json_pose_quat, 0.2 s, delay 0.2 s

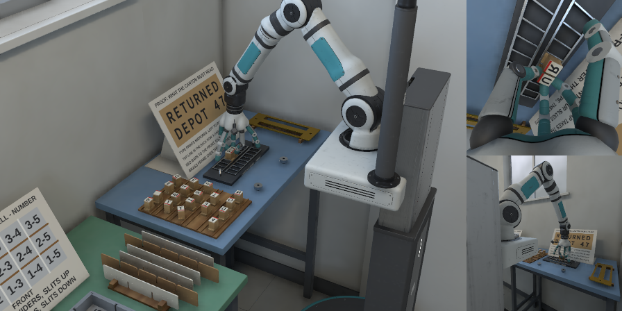R 557 -86 50, 2 4 -100, 90 -44 0, 21, tips 0 -19 147, 89 -29 145, 12 16 147, -9 14 146, -90 -29 145. Base. Camera -392 1678 1220, 41 -76 -51, -88 -47 -1
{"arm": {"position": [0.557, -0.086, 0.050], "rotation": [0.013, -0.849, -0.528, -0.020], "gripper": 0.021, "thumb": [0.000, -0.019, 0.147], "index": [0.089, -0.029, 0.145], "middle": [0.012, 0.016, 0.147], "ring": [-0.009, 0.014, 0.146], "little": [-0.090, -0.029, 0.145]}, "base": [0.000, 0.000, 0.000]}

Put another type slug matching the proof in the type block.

{"arm": {"gripper": 0.026, "thumb": [0.000, -0.022, 0.147], "index": [0.090, -0.030, 0.144], "middle": [0.014, 0.019, 0.148], "ring": [-0.012, 0.016, 0.146]}}
